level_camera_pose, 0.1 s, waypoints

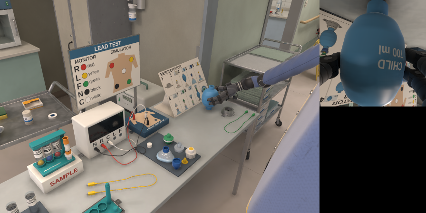R 351 764 1453, -88 46 10, -8 5 -100, 87, tips 0 -56 177, 15 55 179, -15 52 178. Base. Camera 862, 1 50 86, 100 -2 0
R588691613412546510492505400087t500500500i500500500m500500500 B500500500

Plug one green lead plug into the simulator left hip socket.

R588692613412546510492505400072t500505500i500496500m500495500
